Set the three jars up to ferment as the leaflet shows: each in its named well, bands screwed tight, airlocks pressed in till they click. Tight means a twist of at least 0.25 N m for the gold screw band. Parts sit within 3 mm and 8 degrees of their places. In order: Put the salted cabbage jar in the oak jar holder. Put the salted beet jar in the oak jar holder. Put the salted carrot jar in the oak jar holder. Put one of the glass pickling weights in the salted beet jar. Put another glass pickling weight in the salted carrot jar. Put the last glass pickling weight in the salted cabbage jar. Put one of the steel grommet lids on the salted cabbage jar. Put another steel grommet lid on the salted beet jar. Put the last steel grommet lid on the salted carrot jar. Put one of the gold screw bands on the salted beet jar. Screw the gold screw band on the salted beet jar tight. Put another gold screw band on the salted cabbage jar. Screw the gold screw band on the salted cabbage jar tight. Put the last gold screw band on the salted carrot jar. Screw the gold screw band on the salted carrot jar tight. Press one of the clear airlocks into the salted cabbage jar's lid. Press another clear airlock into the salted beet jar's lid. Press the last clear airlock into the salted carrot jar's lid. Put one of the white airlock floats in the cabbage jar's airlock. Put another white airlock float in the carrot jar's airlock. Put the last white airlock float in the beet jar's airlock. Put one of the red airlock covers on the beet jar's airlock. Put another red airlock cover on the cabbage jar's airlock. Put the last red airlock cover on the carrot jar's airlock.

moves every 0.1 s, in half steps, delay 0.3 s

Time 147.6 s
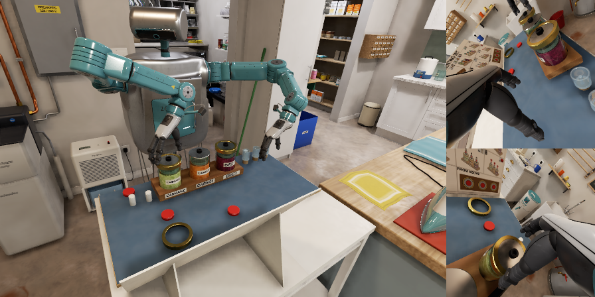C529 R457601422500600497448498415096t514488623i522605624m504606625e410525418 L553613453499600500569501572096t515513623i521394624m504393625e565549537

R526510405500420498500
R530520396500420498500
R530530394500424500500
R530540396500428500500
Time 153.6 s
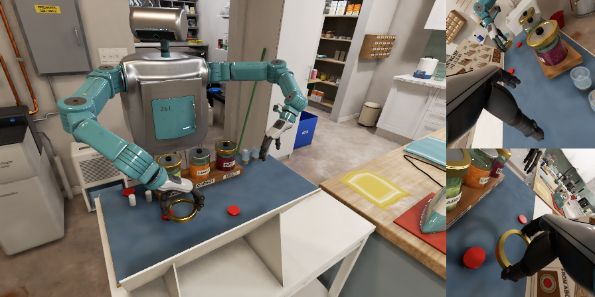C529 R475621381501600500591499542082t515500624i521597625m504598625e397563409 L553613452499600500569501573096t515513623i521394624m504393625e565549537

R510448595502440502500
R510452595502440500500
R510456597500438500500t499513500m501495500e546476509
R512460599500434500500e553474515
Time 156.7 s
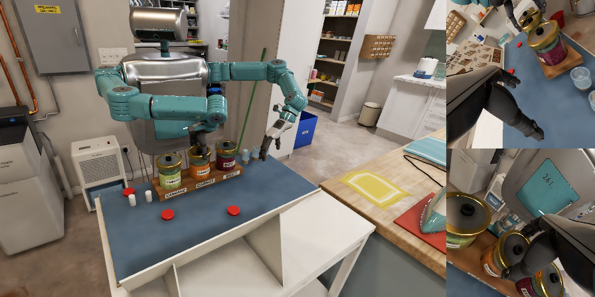C529 R482607438501600501453500588082t515499624i521597625m504597625e428557420 L553613453499600500569501573096t515513623i521394624m504393625e565549537

R498502502502608500500e402498462
R500502502502610500500
R500502502502610500500e407474479
R500502502502606500500
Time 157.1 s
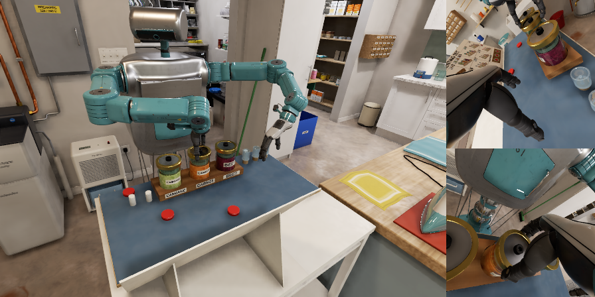C529 R482607438501600500512500599082t515499624i521597625m504597625e415558413 L553613452499600500569501573096t515513623i521394624m504393625e565549537

R500502502502592498500
R502502502502580498500e468446502
R502502502502574500500
R502502502502574500500e494470504
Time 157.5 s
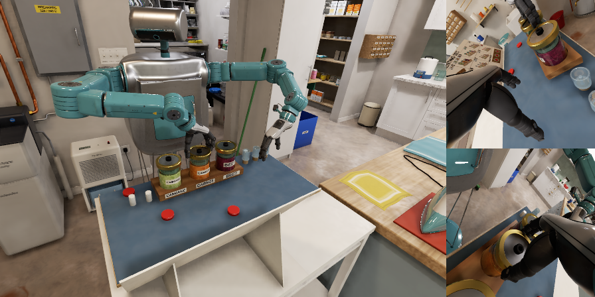C529 R482607439500600500579500562082t515499624i521597625m504597625e396552409 L553613453499600500569501573096t515513623i521394624m504393625e565549537

R502502502502576500500
R502502502502580500500
R504502500502586500500
R504502500500596500500
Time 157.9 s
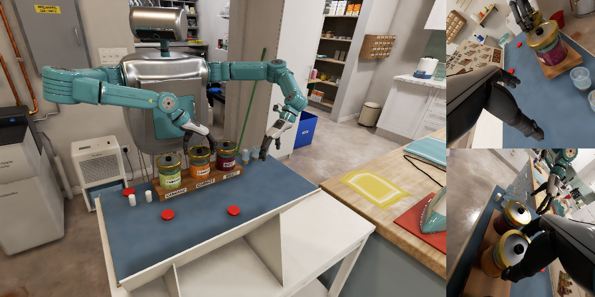C529 R482607439500600500599500511082t514499624i521597625m504597625e392543410 L553613453499600500569501572096t515513623i521394624m504393625e565549537

R504502500500606500500e583504515
R504502498500610500500
R504502498500606502500e598498532
R502502498500592502500
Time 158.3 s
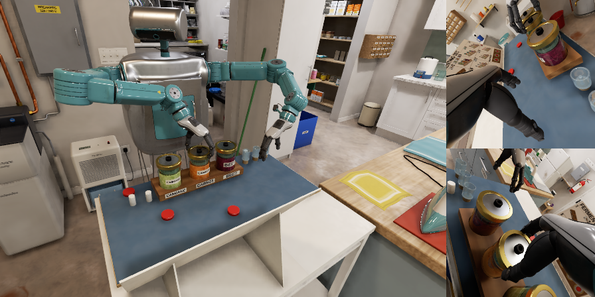C529 R482607439501600501580500440082t514499624i521597625m504597625e404543411 L553613453500600500569501573096t515513623i521394624m504393625e565549537

R502500498500570502500
R502500500500538502500
R500500500500514502500
hold
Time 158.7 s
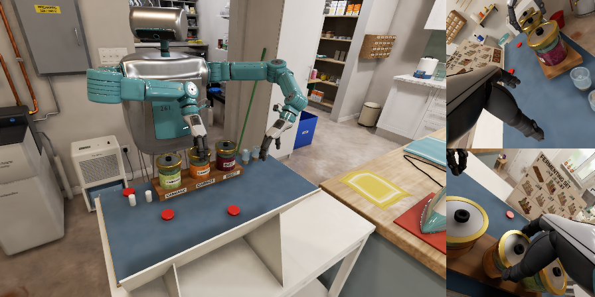C529 R483607439502600501532500405082t514499624i521596625m504597625e418544416 L553613453499600500569501572096t515513623i521394624m504393625e565549537

hold
hold
hold
hold
hold
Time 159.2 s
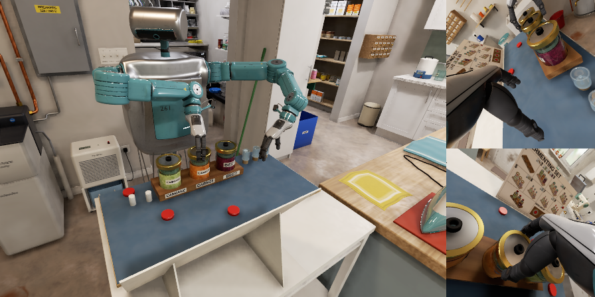C529 R483607439501600501521500402083t515499624i521597625m504597625e422545417 L553613453499600500569501573096t515513623i521394624m504393625e565549537

hold
R500498500t501509501i500494501m500498500
R500496500t500502500i500499500m500499500
Rt500499500i500501500m500501500
Rt500499500i500501500m500502500
R500498500500492500500t500498500i500502500m500502500
R500500500500478500500t500498500i500502500m500503500
R500502498500448500500t500493500i500505500m500506500
R498502498500420500500t500491499i500506499m500507500e430490472
R498500500500406500500
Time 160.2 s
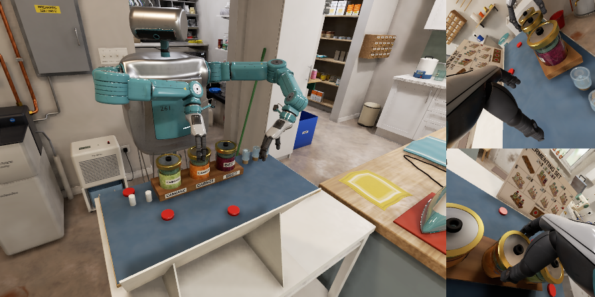C529 R483607439501600501523500403087t515497624i521599625m504599625e422544417 L553613453499600500569501573096t515513623i521394624m504393625e565549537

R498500500500402498500t501497499
R498500500500400498500e411502479
R498500498500402498500
R498498498500408498500
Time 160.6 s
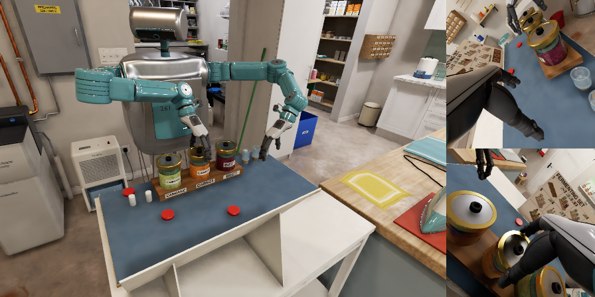C529 R483607439500600501568501427096t514488623i521603625m504606625e409543412 L553613453499600500569501572096t515513623i521394624m504393625e565549537

R498500500500416500500
R500500500500424498500
R502498498502430498500
R500500498500430498500
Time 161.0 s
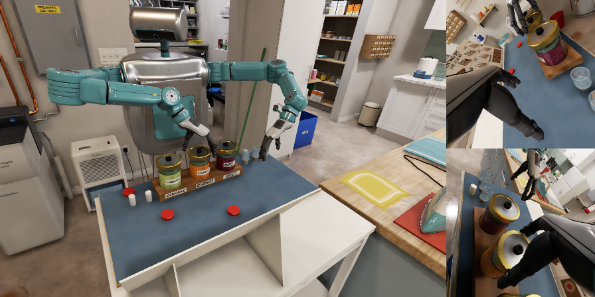C529 R482607439500600500600500496096t515488623i521602625m504607625e393543409 L553613453499600500569501573096t515513623i521394624m504393625e565549537

R500500498500424500500
R500502500500416500500
R500500500500406500500
R500500500498402498500e571530512
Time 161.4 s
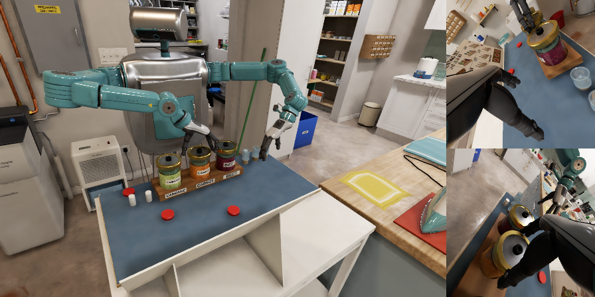C529 R482607439501600500591499541096t515487623i521602625m504607625e392546409 L553613453499600500569501573096t515513623i521394624m504393625e565549537

R500500500498400498500
R500502500498400500500
R500502500498402500500e590502533
R500500500498416500500
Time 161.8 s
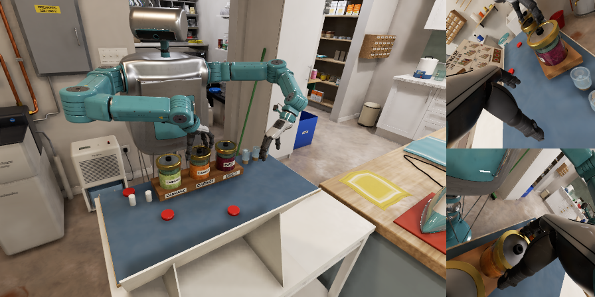C529 R482607439501600501547499588096t515487623i521603625m504607625e403556410 L553613452499600500569500573096t515513623i521394624m504393625e565549537

R500500500498434502500
R500502498496460502500
hold
R500500498498498500500
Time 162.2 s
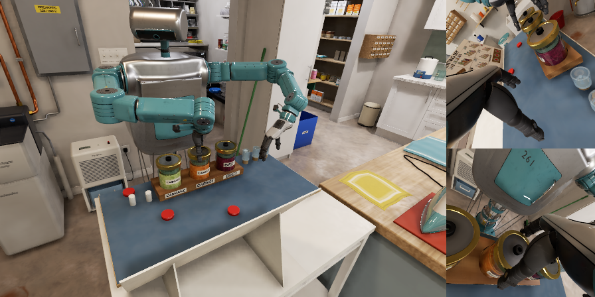C529 R482607439501600502480498598096t515487623i521603625m504607625e420557416 L553613453499600500569501573096t515513623i521394624m504393625e565549537

hold
hold
hold
hold
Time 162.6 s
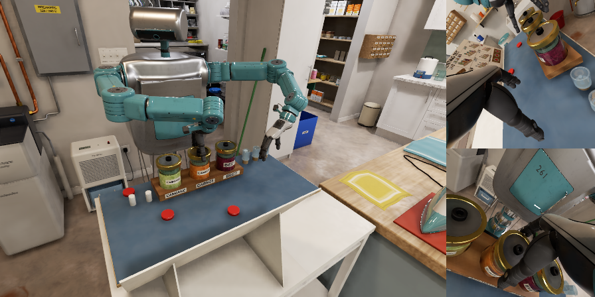C529 R482607438501600501463499593096t515487623i521603625m504607625e425557418 L553613452499600500569501572096t515513623i521394624m504393625e565549537

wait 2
Rt500511501i500496500m500494500
Rt500517501i500491500m500489500
Rt500512501i500491500m500487500
R500500500t500504500i500505498m500488500
Rt500507501i500503500m500501500
Rt500512502i499498502m501501501
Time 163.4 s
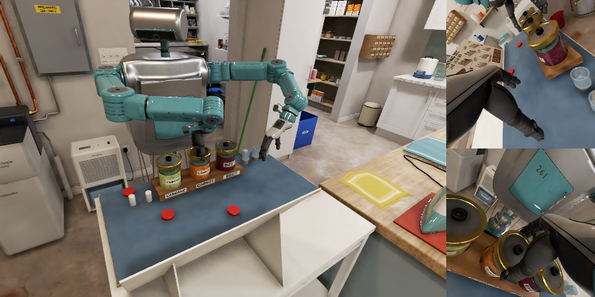C529 R482607438501600501463500593083t515498624i521597626m504597625e425557418 L553613453499600500569501573096t515513623i521394624m504393625e565549537

Rt500517501i499492502m501499500
Ri500493502m500496500
R500500502500512500500m500495500
R500500502500536500500e471498484
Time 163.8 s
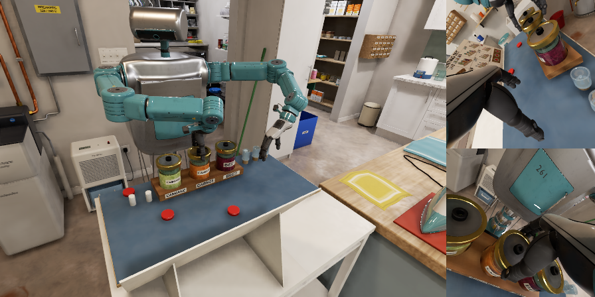C529 R482607438501600501463500593084t515500624i521600626m504598625e425557418 L553613452499600500569501573096t515513623i521394624m504393625e565549537

R500502502502562500500i499492502
R500502502502584500500e424498465
R500502502502598500500
R500502502502604500500
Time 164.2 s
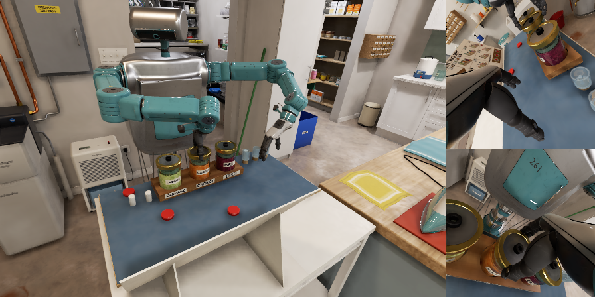C529 R482607438501600500480500598083t515501624i522600626m504598625e422557417 L553613453499600500569501572096t515513623i521394624m504393625e565549537

R502502502500604500500e417476481
R502502500500602500500
R502502500502596498500e444450495
R502502500502586498500
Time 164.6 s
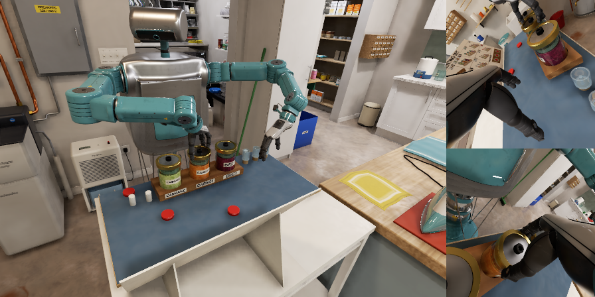C529 R482607439500600500549500587083t516500624i522599626m504598625e405556410 L553613452499600500569501573096t515513623i521394624m504393625e565549537

R504500500502576500500
R504500500502572500500e498464506 Le500500500
R502502502502574500500
R502502500500580500500
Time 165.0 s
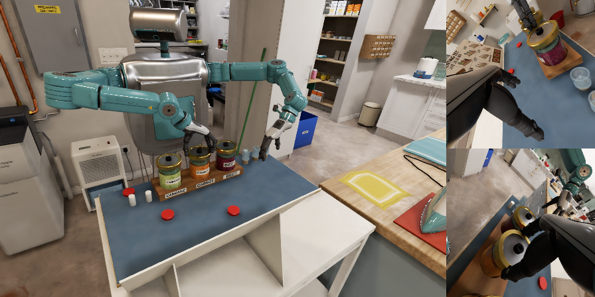C529 R482607439500600500593500538083t516500624i522599626m504597625e393546409 L553613453499600500569501573096t515513623i521394624m504393625e565549537

R504502498500586500500
R506502498500594500500
R506502498500600502500t502515501i499494501
R504502496500604502500e593500523
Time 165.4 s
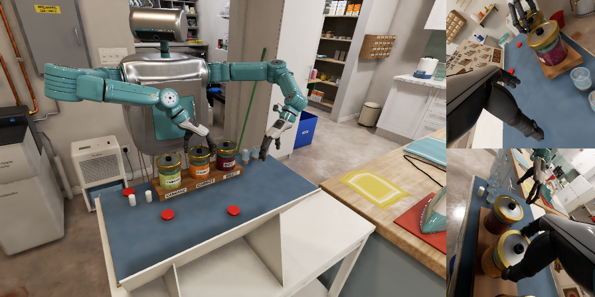C529 R482608439501600501597500475083t515500624i522599626m504597625e396541410 L553613453499600500569501573096t515513623i521394624m504393625e565549537

R502502496500606502500
R502502498500592502500
R500502498500574502500
R500502498500546502500
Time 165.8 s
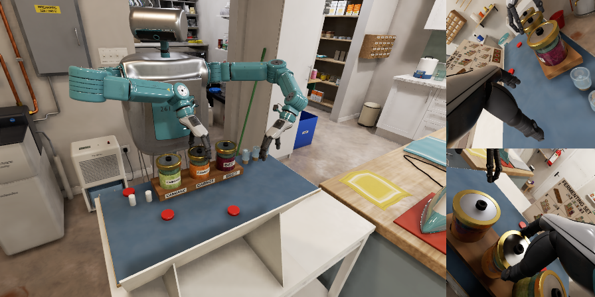C529 R483607439501600501555500416083t515499624i521598627m504596625e413542414 L553613453499600500569501572096t515513623i521394624m504393625e565549537

hold
hold
R500502500500502502500
Rt503517501i499496501m501498500e502492502
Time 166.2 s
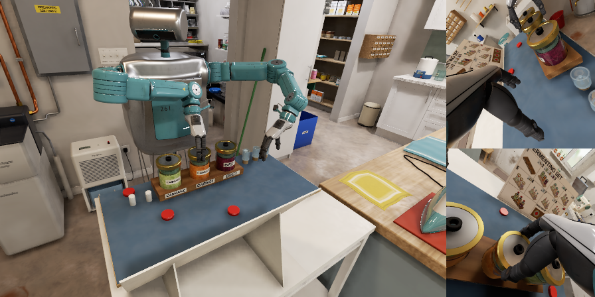C529 R483607439502600501523500403083t515499624i521598627m503596625e421544417 L553613453499600500569501573096t515513623i521394624m504393625e565549537

hold
hold
R500500498t502511501i499497501m500498500
Rt500503500i500499500m500499500
